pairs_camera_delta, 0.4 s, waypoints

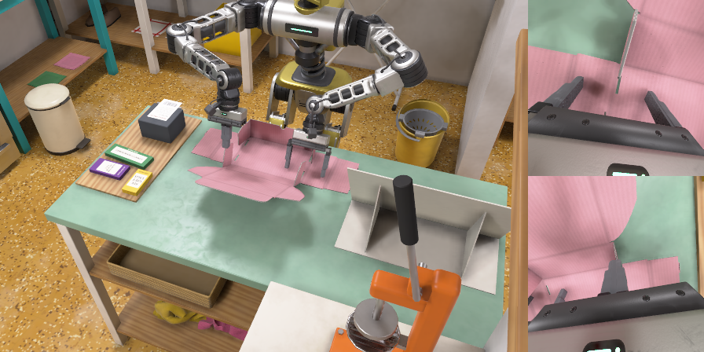R -119 -102 1498, -8 88 46, -93 -24 28, 0. L 132 -23 1533, -16 95 27, -93 -24 29, 110. Base. Camera 1062, -2 -72 -69

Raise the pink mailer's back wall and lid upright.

R: position x=+17 y=-18 z=+41 rotation rx=+0.7 ry=+0.2 rz=-0.4 | L: position x=+1 y=+12 z=+12 rotation rx=+0.2 ry=-0.1 rz=-0.6 grip=+1 | base forward=+0 left=+0 turn_left=+0.0
